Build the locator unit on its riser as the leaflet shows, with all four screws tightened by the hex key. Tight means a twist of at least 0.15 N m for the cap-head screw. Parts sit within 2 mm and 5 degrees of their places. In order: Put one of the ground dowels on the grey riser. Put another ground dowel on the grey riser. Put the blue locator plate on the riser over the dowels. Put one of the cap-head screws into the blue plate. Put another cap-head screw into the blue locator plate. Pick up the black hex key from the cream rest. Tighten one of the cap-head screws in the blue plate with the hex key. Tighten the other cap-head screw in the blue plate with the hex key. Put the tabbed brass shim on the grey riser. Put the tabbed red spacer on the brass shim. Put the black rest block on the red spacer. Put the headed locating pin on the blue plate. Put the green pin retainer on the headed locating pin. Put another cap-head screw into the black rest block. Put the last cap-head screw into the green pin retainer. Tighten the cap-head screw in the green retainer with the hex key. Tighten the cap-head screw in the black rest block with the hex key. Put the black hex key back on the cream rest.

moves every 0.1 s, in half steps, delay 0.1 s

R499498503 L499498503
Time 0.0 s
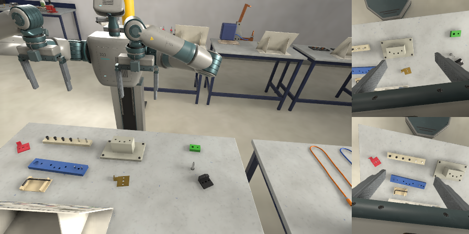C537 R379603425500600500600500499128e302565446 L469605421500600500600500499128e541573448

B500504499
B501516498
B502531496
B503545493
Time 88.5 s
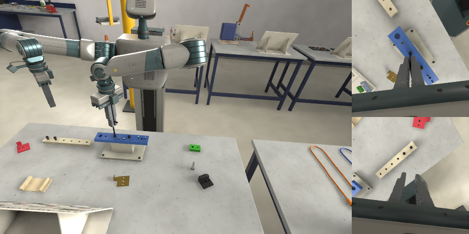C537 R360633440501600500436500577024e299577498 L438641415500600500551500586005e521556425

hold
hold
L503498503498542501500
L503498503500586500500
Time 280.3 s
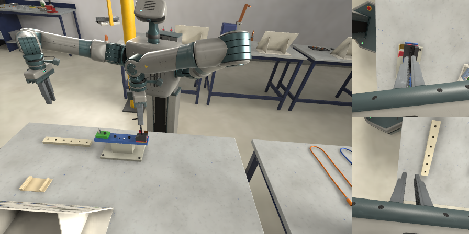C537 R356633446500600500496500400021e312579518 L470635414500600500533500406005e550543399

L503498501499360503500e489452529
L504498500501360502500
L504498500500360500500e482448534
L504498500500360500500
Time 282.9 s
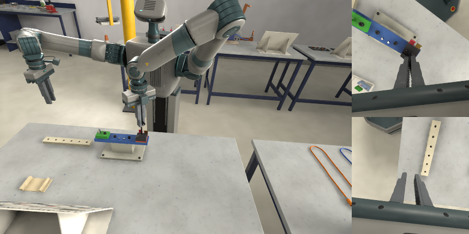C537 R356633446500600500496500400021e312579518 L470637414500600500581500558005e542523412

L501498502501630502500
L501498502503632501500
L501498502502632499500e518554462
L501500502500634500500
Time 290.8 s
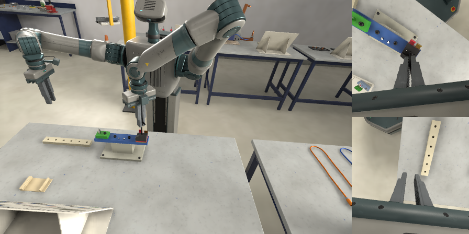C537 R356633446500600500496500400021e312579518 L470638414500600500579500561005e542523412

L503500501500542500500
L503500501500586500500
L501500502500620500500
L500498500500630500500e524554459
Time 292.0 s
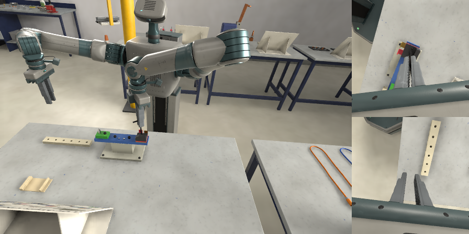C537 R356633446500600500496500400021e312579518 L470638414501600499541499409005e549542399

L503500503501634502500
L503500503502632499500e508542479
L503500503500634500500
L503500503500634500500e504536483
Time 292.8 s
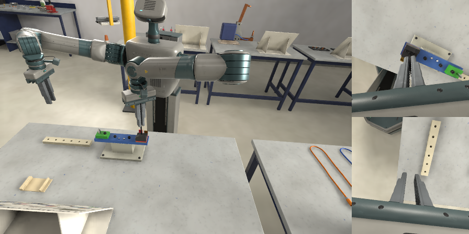C537 R356633446500600500496500400021e312579518 L470638414500600499410500457005e551556393

L504500500500634500500
L504500500500634500500e503536488
L504500500500634500500
L504500500500634500500
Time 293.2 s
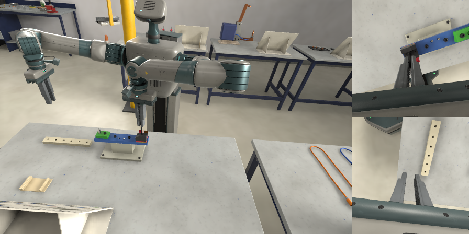C537 R356633446500600500496500400021e312579518 L470638414500600500405500533005e552562391

L504500500500634500500e500536489
L503500501500632500500
L502500499500624500500e499526492
L502498499500610500500
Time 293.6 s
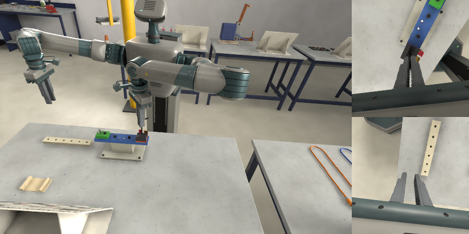C537 R356633446500600500496500400021e312579518 L471638414500600500455500589005e552567389

L503492501500576500500
L503484501500534500500
L503482501500480500500
L503488501500434500500
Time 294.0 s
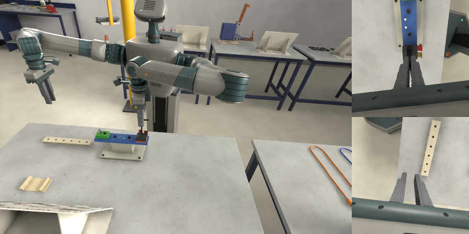C537 R356633446500600500496500400021e312579518 L471637414500600500493500600005e552570388

L503496503500396500500e504470509
L503498503498376501500
L502498504498366501500
L502498504498362501500e500466511
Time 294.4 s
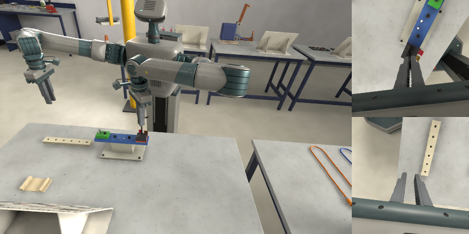C537 R356633446500600500496500400021e312579518 L471636414500600500440500580005e552565390

L502498504501360502500
L501498502501360502500e499464513
L501498502501360502500
L501498502500360500500
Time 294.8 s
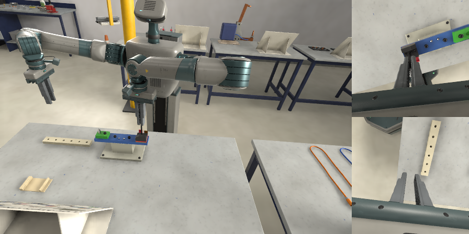C537 R356633446500600500496500400021e312579518 L470636414500600500401500512005e552560392

L501498502500360500500e495464513
L503498501500360500500
L500498500500360500500e495458518
L503498501500360500500
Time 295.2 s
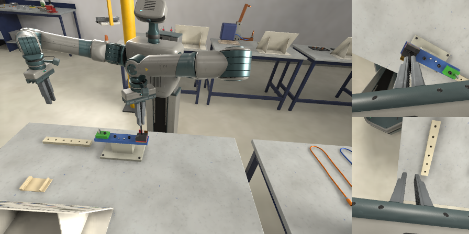C537 R356633446500600500496500400021e312579518 L470636414500600500423500436005e551553394

L502498499500360500500e494456520
L502498499500360500500
L502498499500360500500
L503498501500360500500e490456522
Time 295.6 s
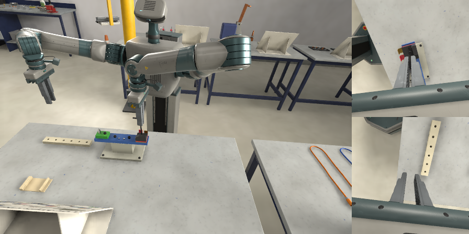C537 R356633446500600500496500400021e312579518 L470636414500600500493500400005e550546397

L503498501499360503500
L504498500499360503500e489452529
L504498500500360500500
L504498500500360500500e483452531
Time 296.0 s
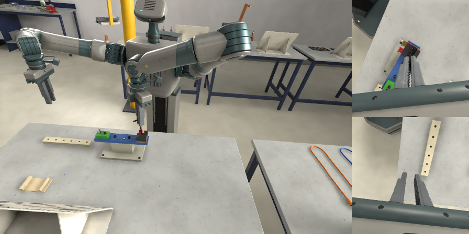C537 R356633446500600500496500400021e312579518 L470636414500600500568500426005e549538401

L503498501500360500500
L503498501501360502500e479448537
L504498500501360502500
L504496500498364501500
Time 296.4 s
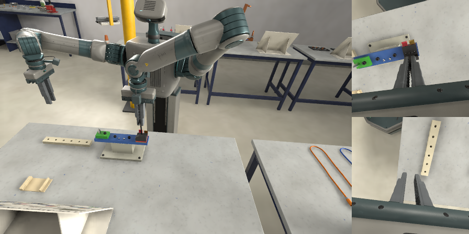C537 R356633446500600500496500400021e312579518 L470636413500600500600500498005e546530407

L504498500498388501500e486476519
L503498503500418500500
L503502501501452502500e502506495
L503502501
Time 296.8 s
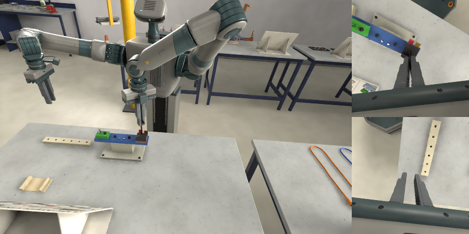C537 R356633446500600500496500400021e312579518 L470636414500600500582500557005e543524412

L503502501
hold
hold
hold
hold
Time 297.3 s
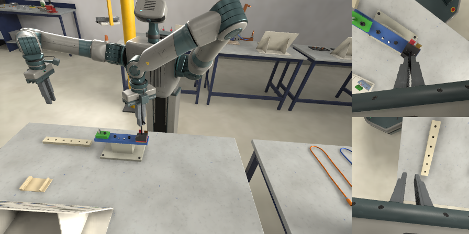C537 R356633446500600500496500400021e312579518 L470636413500600500579500562005e544524412

L503502501
L503504501
L503508501
L503508503
L503508501
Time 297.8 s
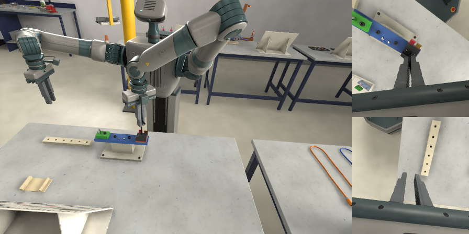C537 R356633446500600500496500400021e312579518 L470637413500600500579500561005e543525411

hold
hold
hold
L503500501500542500500
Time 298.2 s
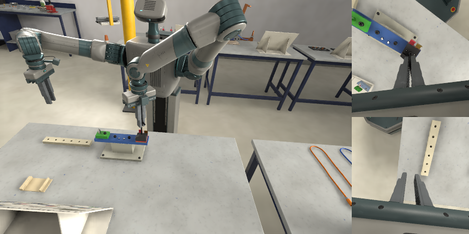C537 R356633446500600500496500400021e312579518 L470638413500600500579500561005e543525411

L501498502500586500500
L500498500500620500500e518550462
L500498500500630500500
L501500502500632500500
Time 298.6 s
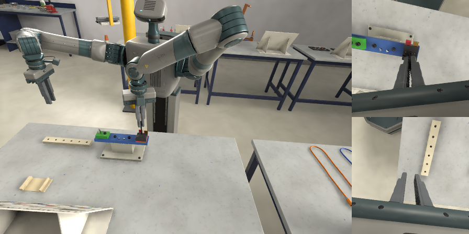C537 R356633446500600500496500400021e312579518 L470638413500600500598500519005e545529407

L501500502498632501500e516552467
L501500502500634500500
L501500502500634500500e510548472
L501500502500634500500
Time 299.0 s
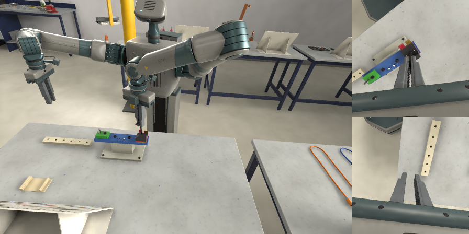C537 R356633446500600500496500400021e312579518 L470638414501600500584499446005e548538402

L501500502501634502500e511544476
L502500504501634502500
L503500503500632500500
L502500504500632500500e506542480
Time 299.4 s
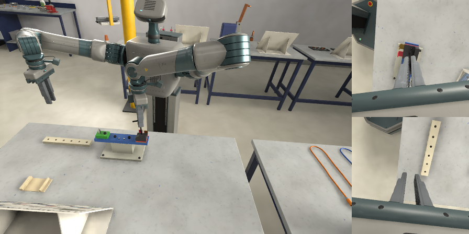C537 R356633446500600500496500400021e312579518 L470638414500600500522500402005e549545398

L503500503500634500500
L503500503500634500500e505538482
L503500503500634500500
L503500503500632500500
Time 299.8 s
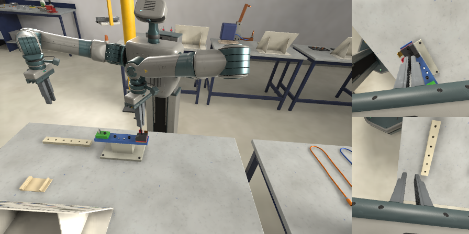C537 R356633446500600500496500400021e312579518 L470638414500600500448500415005e550552395

L503500503500634500500e504538485
L505500502500634500500
L505500502500634500500
L504500500500632500500e503536488
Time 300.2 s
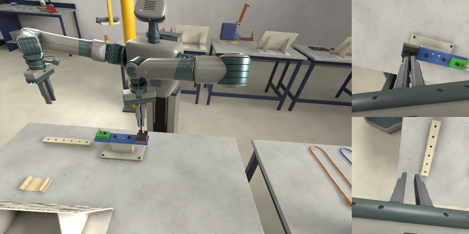C537 R356633446500600500496500400021e312579518 L470638414500600500403500476005e551558392

L504500500500632500500
L504500500500634500500
L504500500500634500500e500534489
L504500500500634500500
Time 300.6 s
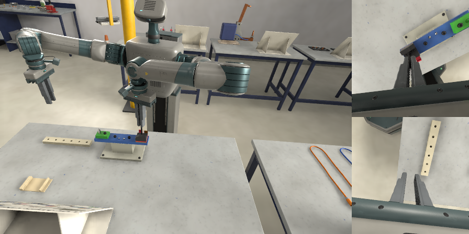C537 R356633446500600500496500400021e312579518 L471638414500600500413500550005e552564390

L503500501500632500500
L502500499500624500500e499530492
L502498499500610500500
L503492501500576500500
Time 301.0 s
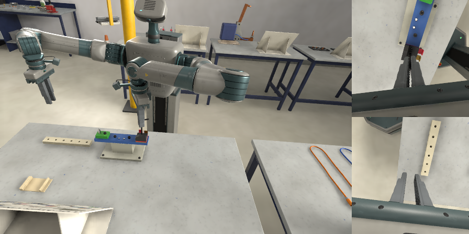C537 R356633446500600500496500400021e312579518 L471638414500600500470500596005e552569389

L503484501500534500500
L503482501500480500500
L503488503500434500500e502478505
L503496503500396500500e501472508
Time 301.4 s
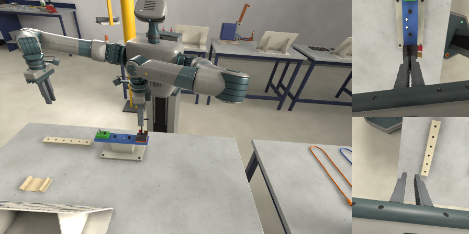C537 R356633446500600500496500400021e312579518 L471636414500600500486500599005e552570388

L503498503498376501500
L502498504498366501500
L502498504498362501500e500466511
L501498502501360502500
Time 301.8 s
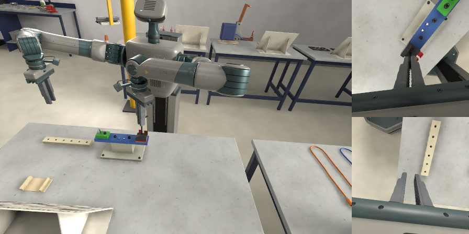C537 R356633446500600500496500400021e312579518 L471636414500600500425500566005e552565390

L501498502501360502500e499462513
L501498502501360502500
L501498502500360500500
L501498502500360500500e496462515
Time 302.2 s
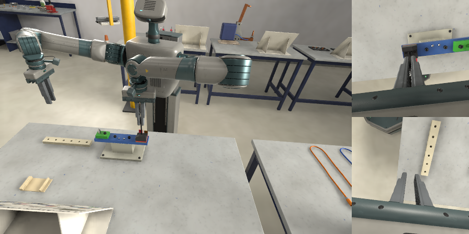C537 R356633446500600500496500400021e312579518 L470636414500600500400500492005e552559392

L501498502500360500500
L503498501500360500500e495458518
L503498501500360500500
L502498499500360500500e493458518
